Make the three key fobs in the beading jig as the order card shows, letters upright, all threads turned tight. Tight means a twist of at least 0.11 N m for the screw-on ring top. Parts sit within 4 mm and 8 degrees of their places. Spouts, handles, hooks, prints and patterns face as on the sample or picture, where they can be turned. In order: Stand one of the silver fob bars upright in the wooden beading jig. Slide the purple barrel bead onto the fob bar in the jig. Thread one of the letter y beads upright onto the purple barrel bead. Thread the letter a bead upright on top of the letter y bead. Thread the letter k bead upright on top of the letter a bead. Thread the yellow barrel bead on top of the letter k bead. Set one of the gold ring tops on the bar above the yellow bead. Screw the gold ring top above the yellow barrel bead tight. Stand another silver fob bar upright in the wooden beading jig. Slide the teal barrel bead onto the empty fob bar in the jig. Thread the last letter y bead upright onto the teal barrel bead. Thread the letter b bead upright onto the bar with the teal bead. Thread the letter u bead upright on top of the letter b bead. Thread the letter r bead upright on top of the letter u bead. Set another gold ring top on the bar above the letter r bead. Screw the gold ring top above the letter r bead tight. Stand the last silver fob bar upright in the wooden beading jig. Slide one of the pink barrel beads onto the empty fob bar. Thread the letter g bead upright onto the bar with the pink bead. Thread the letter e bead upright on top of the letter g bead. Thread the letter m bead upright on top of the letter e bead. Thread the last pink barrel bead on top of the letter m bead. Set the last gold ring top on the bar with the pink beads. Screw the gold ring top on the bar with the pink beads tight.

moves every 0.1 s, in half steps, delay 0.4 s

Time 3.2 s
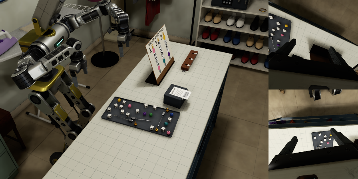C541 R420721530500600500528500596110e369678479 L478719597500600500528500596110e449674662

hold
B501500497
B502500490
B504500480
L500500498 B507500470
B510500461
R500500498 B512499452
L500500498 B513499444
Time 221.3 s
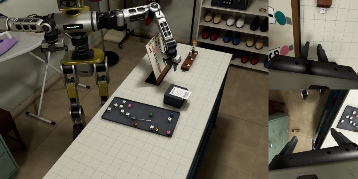C541 R388701545500600500600500506110e317648558 L554758597513598517579500439027e526678653

L428504419500520500500
L427506421502522498500
L425508423503524496500
L424508427503524494500
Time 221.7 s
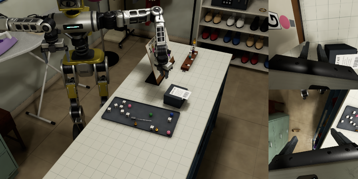C541 R388701545500600500600500506110e317648558 L539759579513598513570500428027e529679641

L422510426503526494500
L422512428503526493500e479506396
L422512430504528491500e470510399
L421512432504528489500e462510399
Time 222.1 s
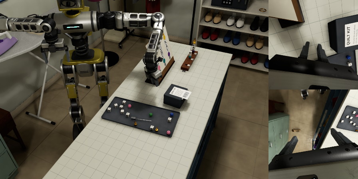C541 R388701545500600500600500506110e317648558 L523760562517598512557500418027e531682623

L419518436504528489500e452514399
L419518434503530486500
L418520438505532487500
L418522440503532484500
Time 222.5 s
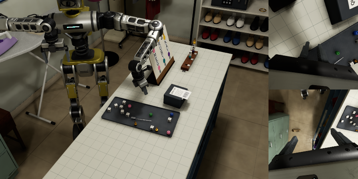C541 R388701545500600500600500506110e317648558 L506763546526596511539500408027e526684601

L419522442501530484500
L432518450501526486500
L451514466500518490500
L473508483499510496500
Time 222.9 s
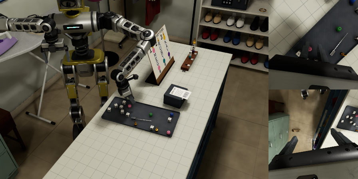C541 R388701545500600500600500506110e317648558 L488767532537592507517501401027e514688580

L489504494
L498500498500502500500
hold
hold
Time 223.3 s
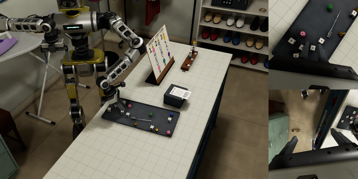C541 R388701545500600500600500506110e317648558 L475771523547588501500500400027e499692566

L502516500
L502530500500502500500
L502536500
L500532500
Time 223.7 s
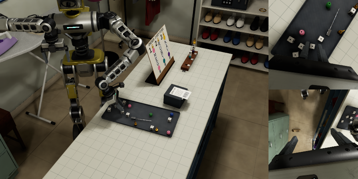C541 R388701545500600500600500506110e317648558 L474771522547588500499500400027e498692565

L500518500
L500506502
L500500500
L500500500500500500484
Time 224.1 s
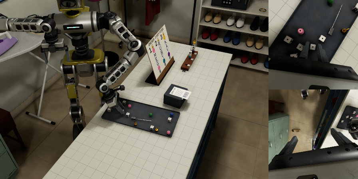C541 R388701545500600500600500506110e317648558 L475777522547588500498501400027e497695565

hold
hold
hold
hold
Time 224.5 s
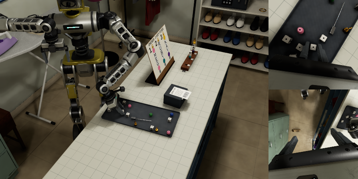C541 R388701545500600500600500506110e317648558 L475779522547588500498501400025e496696565

hold
L500482500
L504464503
L518454512499494504500
L536452523500486510500
L559462542499478516500e571466554
L579474556499472518500
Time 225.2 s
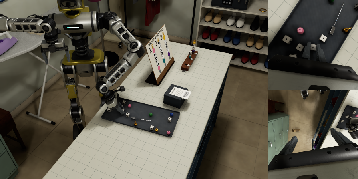C541 R388701545500600500600500506110e317648558 L474777522547588500498501400017e497696565

L586480561498470520500
L586482563496468520500
L583484565496468520500
L583484567495470517500
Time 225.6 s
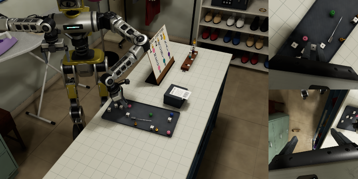C541 R388701545500600500600500506110e317648558 L482768527541591503507500400017e507689572

L583486569495472515500
L582488571495472513500
L580488572494472511500
L577488576494472509500
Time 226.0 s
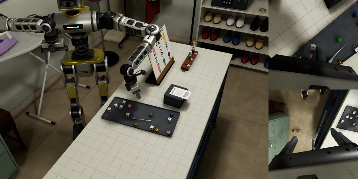C541 R388701545500600500600500506110e317648558 L500764541525596508530500405017e523685594

L577488578497474507500
L577490578497476506500
L574492581498476502500
L573490585500478500500
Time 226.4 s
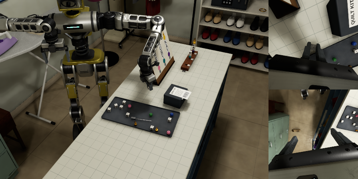C541 R388701545500600500600500506110e317648558 L518761557513599507550500413017e530683618

L571490585502480498500e484496572
L571490585505480497500e483500566
L569490586505480495500
L571488589507482495500
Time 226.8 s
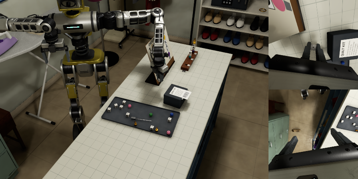C541 R388701545500600500600500506110e317648558 L535758574508599506565500424017e530679638

L570488591509484494500
L568486590510484492500
L568486590510484492500e483498534
L568484592512484492500
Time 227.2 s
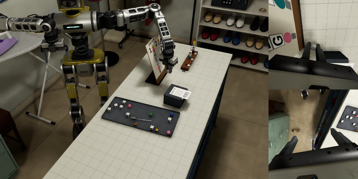C541 R388701545500600500600500506110e317648558 L550756593508599510576500435017e526678653

L566484592514486490500
L566484592516486491500
L568482592516486491500
L568480592518486491500e500500498
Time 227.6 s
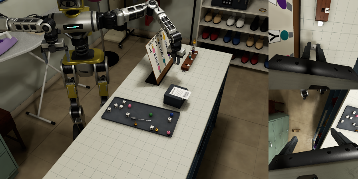C541 R388701545500600500600500506110e317648558 L565753613511598517584500445017e522676661

L564480590518488491500
L560482583518488491500
L547486564514492492500
L531490540509494496500
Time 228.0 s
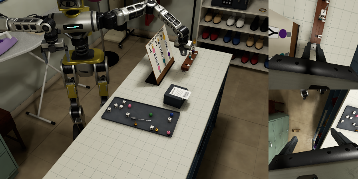C541 R388701545500600500600500506110e317648558 L579749633515594529589500455017e521674663

L514494521
hold
hold
hold
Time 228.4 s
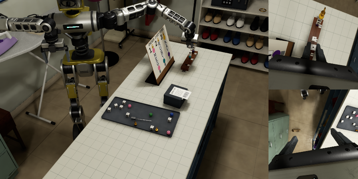C541 R388701545500600500600500506110e317648558 L592746650517589542593500462017e522674660

hold
L506502513
L510502524
L507504518
L503510507
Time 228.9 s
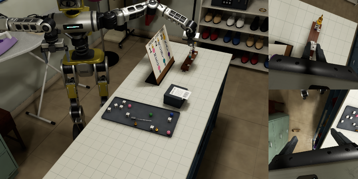C541 R388701545500600500600500506110e317648558 L594745653517588544593500464017e523674660

L500518500
L500526500
L500536500
L500544500
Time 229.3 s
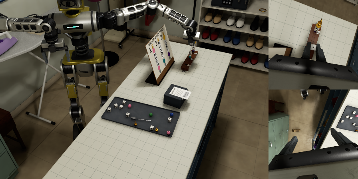C541 R388701545500600500600500506110e317648558 L595745657517588544593500464017e523675660

L500538498e503518493
L500524498
L500510500
hold
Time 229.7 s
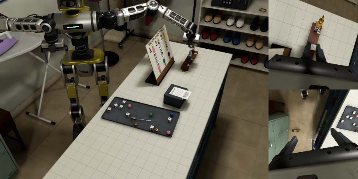C541 R388701545500600500600500506110e317648558 L595751657517588544593500464017e524676658

L500500500
hold
L500500500500500500513
hold
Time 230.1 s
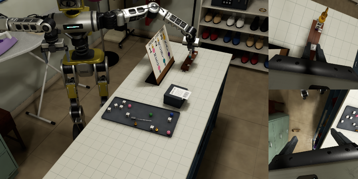C541 R388701545500600500600500506110e317648558 L595757657517588544593500464017e524679657

hold
hold
L498498498
L494492489
L489482473
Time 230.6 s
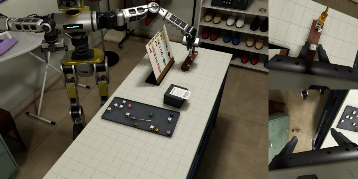C541 R388701545500600500600500506110e317648558 L595757656517588544593500464030e524679657

L477476447500504500500
L468476423498508502500
L461488407496512501500e503496496
L456502400495514503493e504502491
L454508398495518503500e510504480
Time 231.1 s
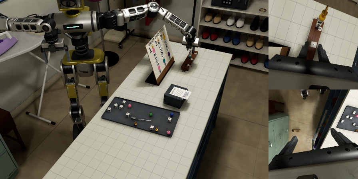C541 R388701545500600500600500506110e317648558 L594755654517588544593500464030e524678657

L454508400495518503500e511504476
L454508400495518503500e511508472
L456504400495518503500
L454502400498520502500
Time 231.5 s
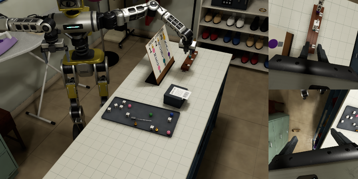C541 R388701545500600500600500506110e317648558 L586752635520590540590500456023e524676656

L454500400498520502500
L454498400497520504500
L453498402497520504500
L454498400498522502500
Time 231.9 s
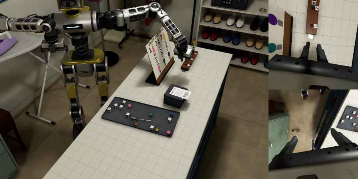C541 R388701545500600500600500506110e317648558 L576753613523591534583500444023e527677650

L454496400498524500500
L452496399500524500500
L453496402500524502500
L453496402500524500500
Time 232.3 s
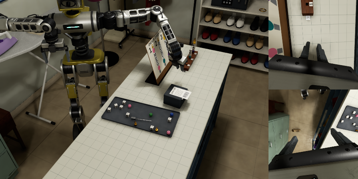C541 R388701545500600500600500506110e317648558 L566753591526592529573500432023e530679639

L453498402500526500500
L452500399500528498500e489508419
L452502399500530498500e483504417
L452504399500532498500e478506423
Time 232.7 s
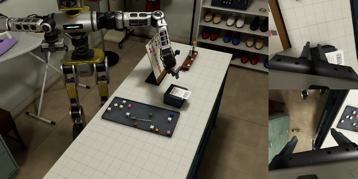C541 R388701545500600500600500506110e317648558 L556752569531592523560501420023e531681625

L453510404500532498500e473510419
L453514402501532496500e466510420
L452518401499534496500
L452522401499536496500
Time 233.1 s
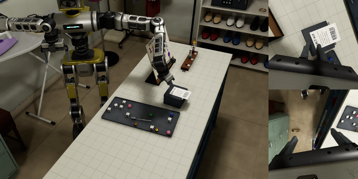C541 R388701545500600500600500506110e317648558 L545752547536592517542500409023e528683607

L453528404501536496500
L453534406499536496500
L452538408499536496500
L454540410499536496500
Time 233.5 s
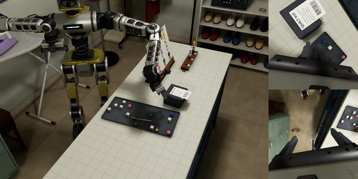C541 R388701545500600500600500506110e317648558 L535755525541591508518500402023e521686590

L459542417499534496500
L469534437497528495500
L481522460498518498500
L494510480498508500500
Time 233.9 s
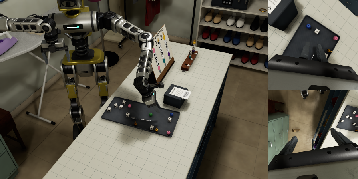C541 R388701545500600500600500506110e317648558 L525762505544590497491501400023e509691575

L497504493
L500500500
L500500500500500500500
hold
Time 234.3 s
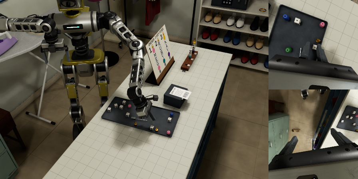C541 R388701545500600500600500506110e317648558 L518769491545588487471501404023e497696566

L500500500
hold
L500504498500502500500
L499512496500506500500
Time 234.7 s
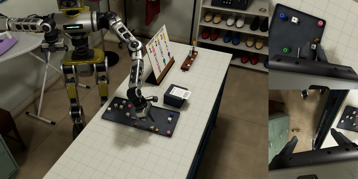C541 R388701545500600500600500506110e317648558 L517770490545588486470500404023e496697565

L499524496500510500500
L499530496500510500500
L501528496500506500500
L498522498
L498512500
